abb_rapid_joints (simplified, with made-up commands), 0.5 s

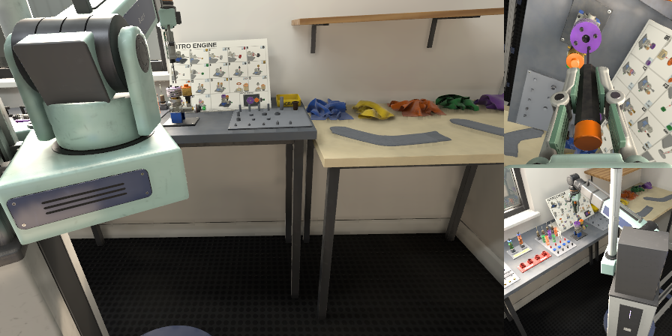R joints -65 108 78 78 0 -108 66, 298 531 1092, 0 0 -100, 2 100 0, 17. Torso joints 642. Base. Camera 68 -543 1161, 39 81 -44, 89 -45 -5
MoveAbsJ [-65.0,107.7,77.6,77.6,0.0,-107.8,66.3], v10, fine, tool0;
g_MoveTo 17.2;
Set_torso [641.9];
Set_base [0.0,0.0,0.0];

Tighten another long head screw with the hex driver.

MoveAbsJ [-65.9,108.1,73.5,73.5,-0.1,-108.0,-9.1], v40, fine, tool0;
g_MoveTo 0.0;
